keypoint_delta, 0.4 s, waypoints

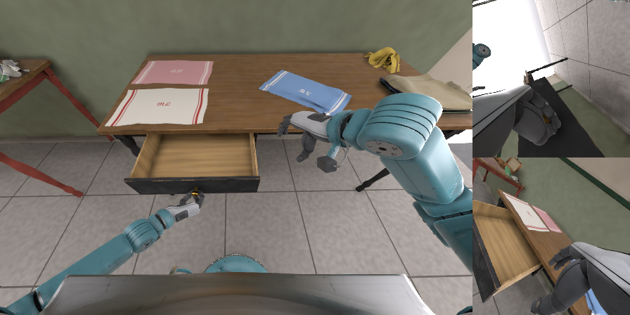R 148 329 273, -7 99 14, -40 -16 90, 72, tips 15 3 124, 21 91 126, 4 90 125. L -163 591 242, 2 43 90, -100 -1 3, 0, tips 9 -40 121, 20 -39 119, 8 -52 124. Base. Head 0 55. Camera 1279, 0 82 57, 100 0 0

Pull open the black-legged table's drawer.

R500500500498499504502501496t500499501i500500500m500500500 L499504485499505498499505498t510472486i499508495m497513494 B500500500
